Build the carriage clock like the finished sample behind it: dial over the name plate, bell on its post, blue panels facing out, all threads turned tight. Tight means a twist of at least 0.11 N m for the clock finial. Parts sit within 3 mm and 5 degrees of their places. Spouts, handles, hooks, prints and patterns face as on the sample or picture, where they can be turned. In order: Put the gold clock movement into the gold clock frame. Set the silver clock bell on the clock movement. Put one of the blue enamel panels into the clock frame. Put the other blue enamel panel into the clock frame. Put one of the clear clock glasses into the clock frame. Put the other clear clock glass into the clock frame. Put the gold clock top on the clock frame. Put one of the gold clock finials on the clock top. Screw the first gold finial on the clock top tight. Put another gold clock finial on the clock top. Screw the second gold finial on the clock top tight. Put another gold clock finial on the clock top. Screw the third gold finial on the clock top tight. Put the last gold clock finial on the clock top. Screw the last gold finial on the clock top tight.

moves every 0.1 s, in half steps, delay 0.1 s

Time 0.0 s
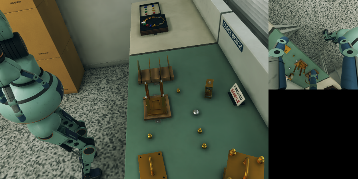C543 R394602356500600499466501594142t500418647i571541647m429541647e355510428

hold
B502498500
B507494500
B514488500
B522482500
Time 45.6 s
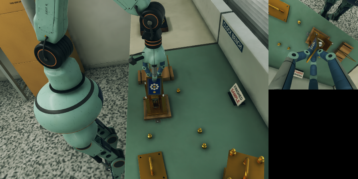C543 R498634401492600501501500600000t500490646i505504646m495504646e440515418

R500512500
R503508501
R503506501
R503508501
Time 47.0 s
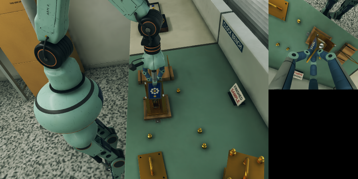C543 R497641402497600499500501600000t500490646i505504646m495504646e441516418

R494554501
R498562501
R500564500
R500556500502500499500
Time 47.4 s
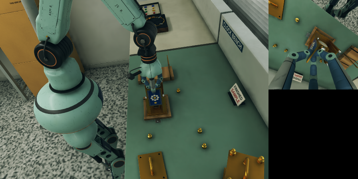C543 R496653402501600497499503600000t500490646i505504646m495504646e449521416

R498542501
R498528501
R500518500
R501512502
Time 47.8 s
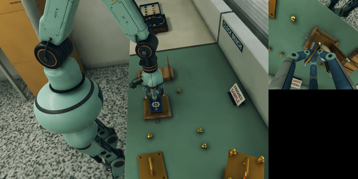C543 R496662402501600498499502600000t500490646i505504646m495504646e454524415

hold
Ri474484477
hold
hold
hold
R500500500
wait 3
R500500500
hold
Ri475484477m526484477
hold
Rt500517490i483488485m518488485
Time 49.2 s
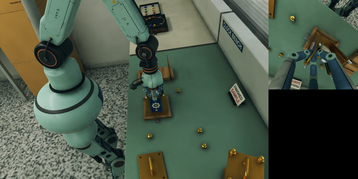C543 R496662402501600498499502600000t500490646i505504645m495504645e454524415

Rt500505498i496496497m504496497
Rt500499500i504501500m496501500
Rt500497500i506501500m494501500
Rt500495499i508503500m491503500
Rt500492500i511504501m489504501
Rt500492500m492504501
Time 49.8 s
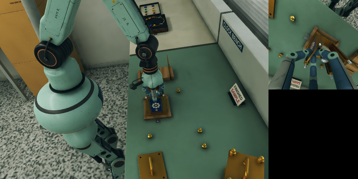C543 R496662402501600498499502600011t500486646i511506645m488506645e454524415

Rt500497501i505502501m496502501
R500496500i501501500m500501500
R500480500t500502500m501500500
R499466503i499500500
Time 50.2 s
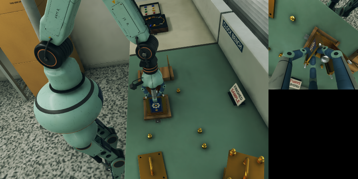C543 R496662402501600498499502600023t500481647i517509646m482509646e453523415

R500460512500506500500
R499460526500516500500
R497466552500534500500i499500500m501500500
R497474580500550500500
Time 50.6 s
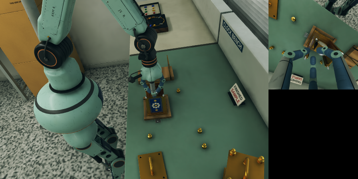C543 R496653406501600498508502600022t500482647i517509646m483509646e446519419

R496484599502562499500
R496492606502568499500
R496496610502572499500
R495500613502572499500
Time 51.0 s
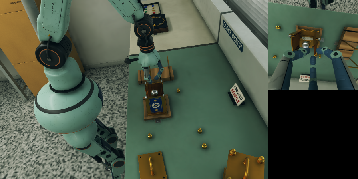C543 R495650427501600498552501585021t500482647i516509646m484509646e443517429

R496504610503572501500
R495506609504572500500
R496508610503572498500
R497510608502568499500
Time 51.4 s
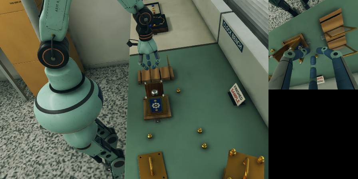C543 R494650451500600498588500547021t500482647i516509646m484509646e444519439

R496514599503562501500
R497516584503554501500
R499516556502536499500
R500516532502522499500
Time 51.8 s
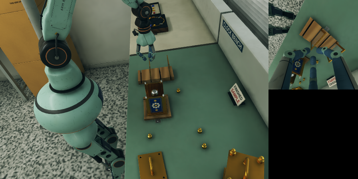C543 R493653471500600499600500506021t500482647i516509646m484509646e446522448

R498514513
R499512503
hold
hold
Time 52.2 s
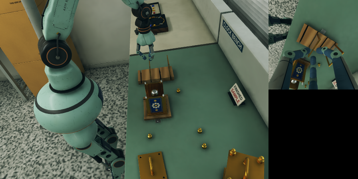C543 R493656473500600499600500500021t500482647i516509646m484509646e448524449

R500500500
hold
hold
R504514500500502500500t500496500i504502500m496502500
R509528500
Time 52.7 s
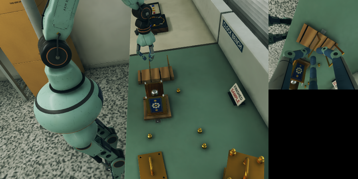C543 R493657473500600499600500499022t500481647i516510646m483509646e449524449

R509534500
R504532500502500499500
R500522500
R498512501
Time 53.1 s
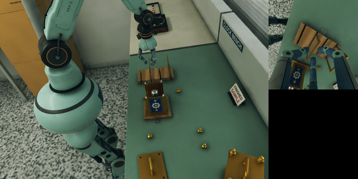C543 R494664473500600500600500499029t500478647i520511646m480511646e453528451

R498506501
hold
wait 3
Rt500505500i496498500m504498500
hold
